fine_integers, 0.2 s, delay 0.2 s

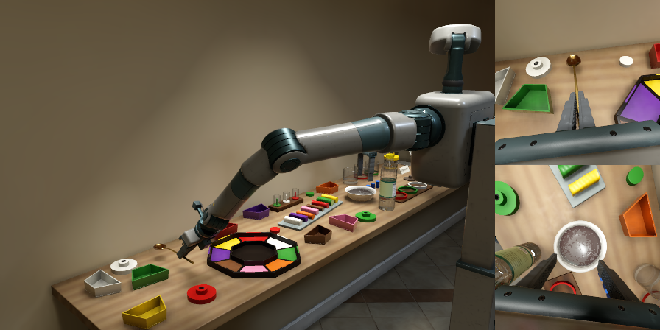R 598 -414 122, 0 0 -100, 86 -51 0, 94. L 659 691 64, 70 3 -71, 4 -100 0, 6. Base. Camera -525 1536 764, 69 -68 -26, -71 -71 -1
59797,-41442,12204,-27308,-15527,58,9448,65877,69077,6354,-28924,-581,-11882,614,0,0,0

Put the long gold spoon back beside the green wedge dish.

59735,-41423,12292,-27300,-15525,41,9448,65770,69257,2072,-28909,-638,-11849,0,9,-5,4
